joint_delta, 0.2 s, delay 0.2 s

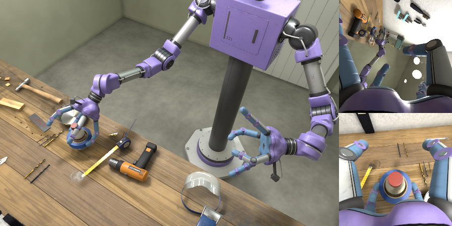R joints 47 10 59 25 -57 147, 944 -371 124, 84 -3 -54, -41 -69 -59, 167, tips 0 -101 179, 101 0 179, 2 86 178, -86 -2 178. L joints 20 41 99 128 -64 -145, 685 262 313, 57 -82 -3, 79 54 29, 59, tips 0 40 171, 146 0 157, 0 -39 171, -145 0 159. Camera 1221 373 1070, -52 -38 -76, -60 80 2

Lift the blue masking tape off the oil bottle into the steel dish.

R547505545530389543484t500500500i500500500m489483500r516511500 L500500500500500500501t500499500i500500500m500500500r499500499
